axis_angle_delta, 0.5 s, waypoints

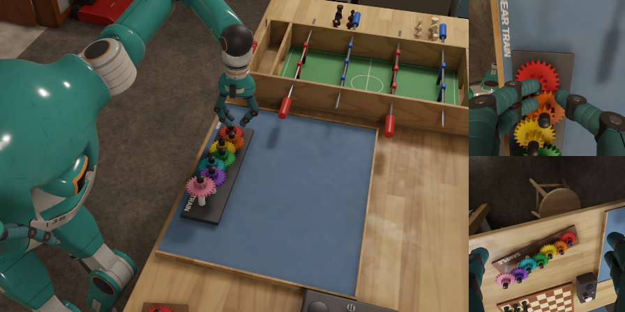R 333 -250 251, 16 23 -96, -17 96 20, 126, tips 0 -75 146, 12 74 147, -12 74 147. L 318 418 82, 0 0 -100, 96 28 0, 17, tips 0 17 145, 12 -16 147, -12 -17 147. Base. Camera 855 -462 952, -38 61 -70, 85 53 0

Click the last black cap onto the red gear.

right position: 0.0 0.0 0.0
left position: 0.4 -0.4 6.8; gripper: 4.0; thumb: 0.0 1.2 0.0; index: 0.0 -1.2 0.0; middle: 0.0 -1.1 0.0
base: 0.0 0.0 0.0
